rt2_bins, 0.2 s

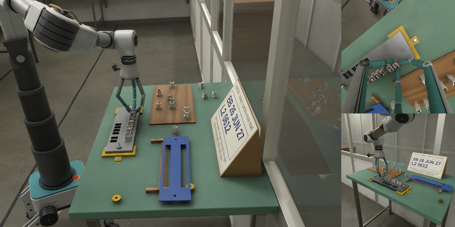R 386 -346 39, -3 -5 -100, 100 5 -4, 19, tips 0 -19 198, 9 5 196, -15 9 199. Base. Camera 92 -1478 680, 33 80 -50, 91 -40 -5

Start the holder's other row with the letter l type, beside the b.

0 128 128 130 128 128 128 220 128 128 128 132 131 129 127 129 128 128 128 128
